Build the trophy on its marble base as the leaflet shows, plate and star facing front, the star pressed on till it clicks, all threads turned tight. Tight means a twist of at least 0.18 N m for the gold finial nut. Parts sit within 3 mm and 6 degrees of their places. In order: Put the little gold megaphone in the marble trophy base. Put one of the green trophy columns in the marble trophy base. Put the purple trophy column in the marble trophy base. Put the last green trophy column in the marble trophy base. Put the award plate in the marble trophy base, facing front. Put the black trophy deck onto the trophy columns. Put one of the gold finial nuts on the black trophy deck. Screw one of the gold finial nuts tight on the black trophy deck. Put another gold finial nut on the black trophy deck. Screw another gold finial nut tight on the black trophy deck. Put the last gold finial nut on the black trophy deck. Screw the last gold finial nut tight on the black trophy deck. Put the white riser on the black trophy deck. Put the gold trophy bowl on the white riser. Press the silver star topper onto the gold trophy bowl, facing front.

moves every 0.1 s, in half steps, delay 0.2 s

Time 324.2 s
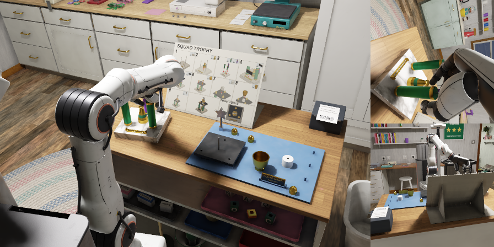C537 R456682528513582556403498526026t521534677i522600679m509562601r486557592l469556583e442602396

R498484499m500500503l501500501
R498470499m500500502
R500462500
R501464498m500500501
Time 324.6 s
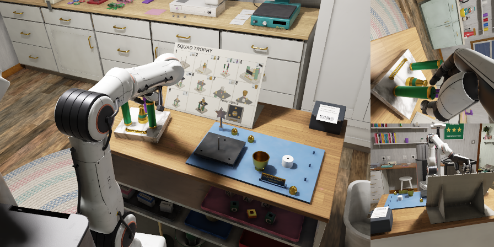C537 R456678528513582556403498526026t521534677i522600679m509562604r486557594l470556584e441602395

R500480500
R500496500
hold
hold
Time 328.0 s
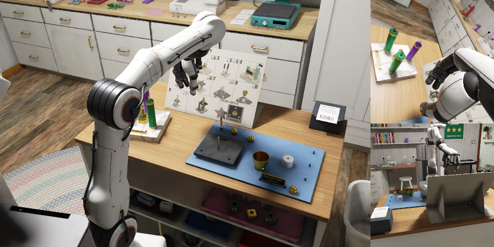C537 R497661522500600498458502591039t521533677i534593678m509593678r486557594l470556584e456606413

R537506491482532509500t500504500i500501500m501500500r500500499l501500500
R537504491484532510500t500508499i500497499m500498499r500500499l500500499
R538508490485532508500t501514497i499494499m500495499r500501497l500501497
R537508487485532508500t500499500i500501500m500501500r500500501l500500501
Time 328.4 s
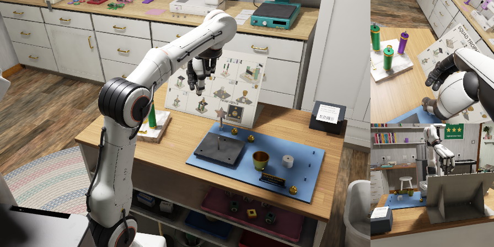C537 R505662520490598486480512597026t522542676i533590677m509590677r486557592l470556584e461609417

R535506488485532508500t499494502i500504501m500504502
R533506487485534508500t499490503m500506502
R534506485485534508500
R534508485486534506500
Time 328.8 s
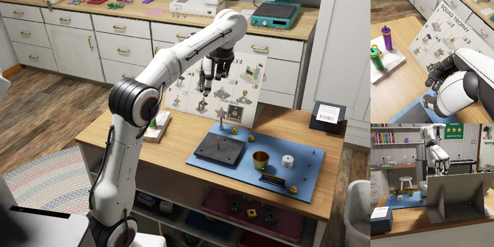C537 R513663517478595479504523597027t521543676i533591678m509591678r486557593l470555584e465611420

R532508484486534506500
R531506482488534507500
R529506481488534507500
R527506482486532506500
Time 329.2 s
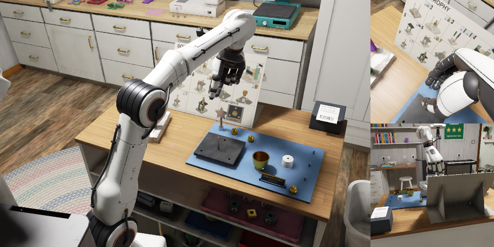C537 R520664513465591477527534590030t521541677i533592678m509592678r486557594l470555584e469613421

R527506482487534505500
R527508480487534505500
R526506479488534506500
R526506477488534506500
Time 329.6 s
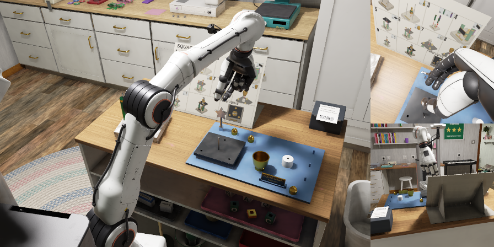C537 R526665509454586479547544576030t521541677i533592678m509592678r486557594l470555584e472615422

R525506476487534505500
R523506476487534505500
R521506479489532504500
R511504486492520503500
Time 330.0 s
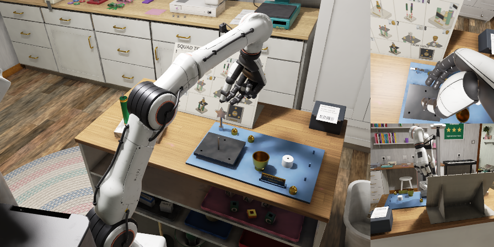C537 R532665505445582485563553557030t521541677i533592678m509592678r486557594l470555584e474616422

hold
hold
hold
hold
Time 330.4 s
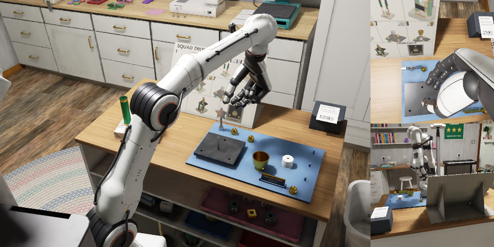C537 R534666502442580488569556546030t521541677i533592678m509592678r486557594l470555584e475616422

hold
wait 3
R506502487497516501500
R516504477492530503500
R520506472489536504500
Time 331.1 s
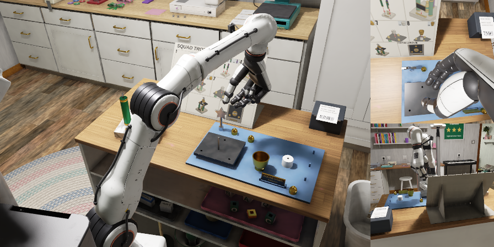C537 R534666502442580488569557545030t521541677i533592678m509592678r486557594l470555584e475616422

R519506474488536503500
R520506472488536503500
R518506471488536503500
R517506470488536503500
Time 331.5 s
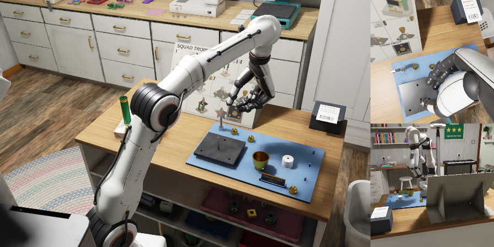C537 R539667497438578499577561520030t521541677i533592678m509592678r486557594l470555584e476616420

R516504472488534501500
R514504471488534501500
R515506469488536501500
R513506468488534501500
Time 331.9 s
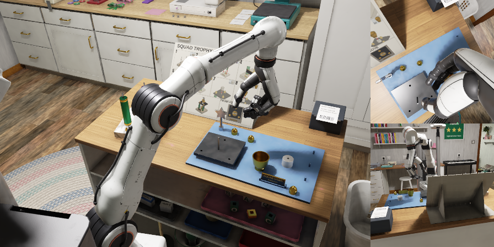C537 R543667491438577510577563493030t521541677i533592678m509592678r486557594l470555584e476615419

R513506468488534501500
R511504468487536500500
R511504468487534500500
R508504469487534498500
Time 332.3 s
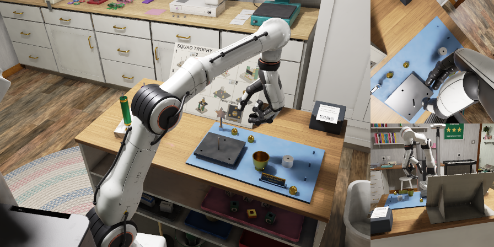C537 R546668485441578521571562467030t521541677i533592678m509592678r486557594l470555584e476615417

R508504469487534498500
R508504469487536498500
R511506468487536498500
R511506468487534498500
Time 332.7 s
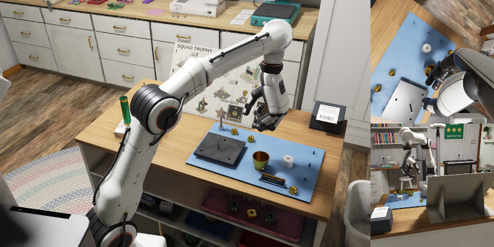C537 R549669478449581529559558444030t521541677i533592678m509592678r486557594l470555584e476614416

R511506468487534496500
R509510467487534496500
R508510469486534498500
R508512469486534498500
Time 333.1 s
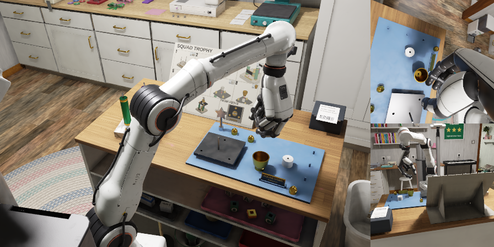C537 R553670472460585534542550425030t521541677i533592678m509592678r486557594l470555584e476613414

R510512469487534496500
R510514469487534496500
R510516469485534495500
R510522469485534495500
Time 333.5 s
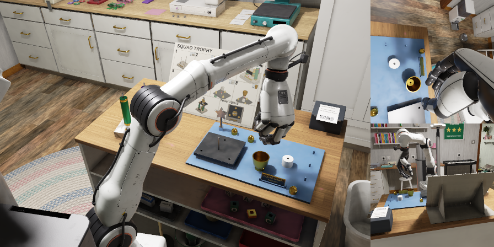C537 R556672465472589535521541411030t521541677i533592678m509592678r486557594l470555584e477614414

R508524470484534497500
R509526473482532496500
R508530475482532496500
R507534477482532496500
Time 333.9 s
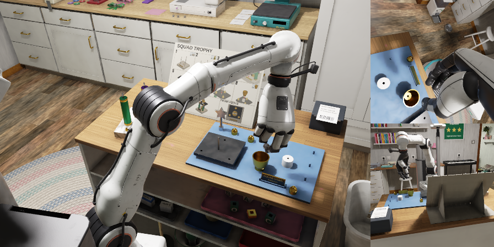C537 R560677458484594531497530405030t521541677i533592678m509592678r486557594l470555584e479615415

R509540478480532495500
R507544481478532494500
R505550485478530494500
R503554490478528494500
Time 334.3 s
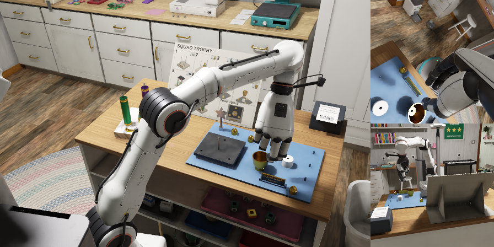C537 R562684452494598520474518405030t521541677i533592678m509592678r486557594l470555584e483618418

R501554494478524496500
R501550498481516498500
R500542500489508499500
R498524499496504500500
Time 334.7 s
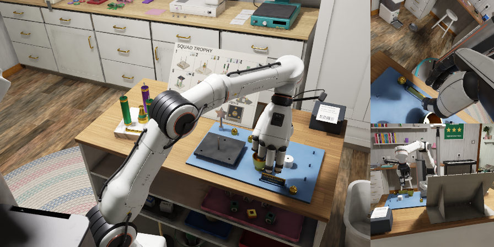C537 R564696449500600504456503410030t521541677i533592678m509592678r486557594l470555584e488624423

hold
R498500499500500500500
hold
hold
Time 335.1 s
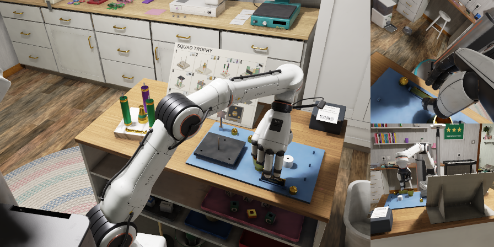C537 R564700449500600500454500411030t521541677i533592678m509592678r486557594l470555584e489625424

R495518497t500504500i500498500m500497500
R493534497t500506500i500496500m500495500
R493538497t500506500i500496500m500495500
R496532498t500506500i500495500m500495500
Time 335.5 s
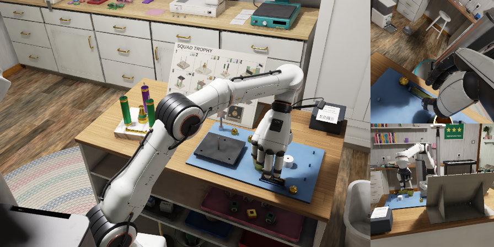C537 R564702449500600500454500411027t521542677i533591678m509591678r486557594l470555585e489626424

R498518499t500505500i500495500m500495500
Rt500505500i500495500m500495500
R496500498t500505500i500495500m500495500
Rt500505500i500495500m500495500
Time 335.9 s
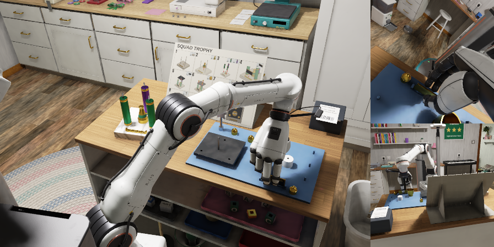C537 R563708448500600500454500411014t522550677i533585678m509584678r486557594l470555585e489626424

R498502499t500505500i500495500m500495500
Rt500505500i500495500m500495500
Rt500503500i500495500m500495500
Rt500502499i500499499m500499499
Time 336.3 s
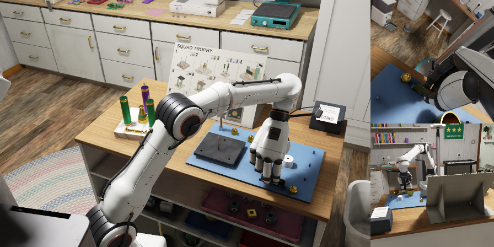C537 R563708448500600500454500411003t522555677i533579678m509578678r486557594l470555585e489626424

R498500499t501514495i499495498m499495497r500500498l501500498
R498484499t502526490i498490496m499490494r500500496l501500496
R497464501t503532486i497486494m499486492r500500496
R495438502505502494500i497485494r500500496l501501496
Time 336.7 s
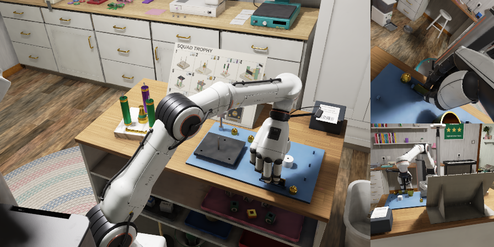C537 R563707448500600500454500411000t522556677i534577678m509577678r486557593l470555584e489625423

R489418504509504486500m498485493r500500496l501501496
R481404511511504481500t503530488m498485493r500500496
R475404524514502480500r500501496l500501497
R467410537513498482500r500501496l500501497
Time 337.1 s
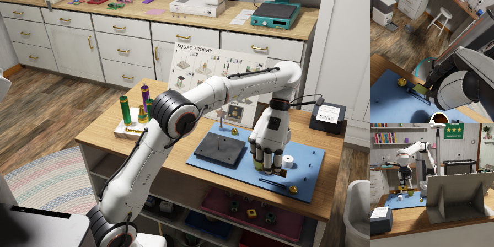C537 R562692449507600505452507412000t522558676i534577678m509577678r486557587l470557578e482619419

R459422549512496484500
R452440563511496486500i496485494r499501496l500501497
R447454574512494488500
R441470580511492492500
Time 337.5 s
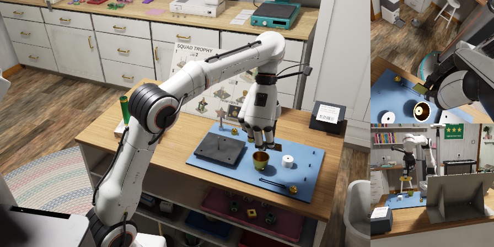C537 R556673459521597515456523413000t522558676i534577678m509577678r486558583l470558575e471612417

R439482581510492494500r500502499l500501499
R438492583509492495500
R433494583511492496500
R431494580510492498500r499502499
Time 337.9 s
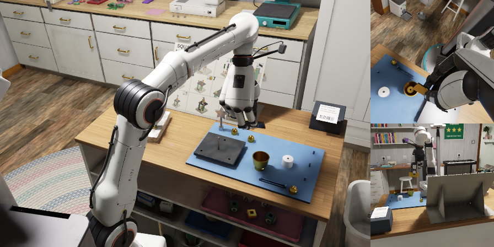C537 R543666477526594523462531413000t522558676i534577678m509577678r486559580l469559573e465611419

R426494575510492498500
R420496570510492498500
R416494564512492499500
R413494556511494501500
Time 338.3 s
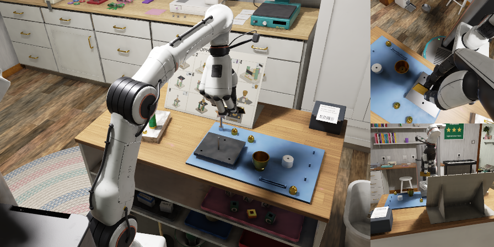C537 R528665495527592529468538413000t522558676i534577678m509577678r485561580l469559572e459611422

R410494550510494503500
R405496545508492502500
R402494537508492502500
R397494530507494503500
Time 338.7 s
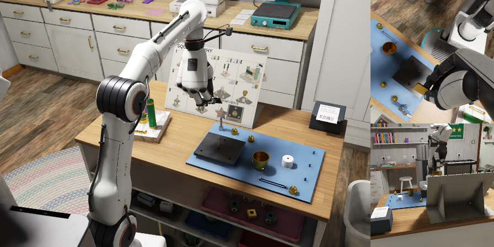C537 R509663508526589536472543414000t522558676i534577678m509577678r485561580l469559572e453609422

R398494522507494503500
R396494514506492505500
R395496507506492505500
R395496505506492505500
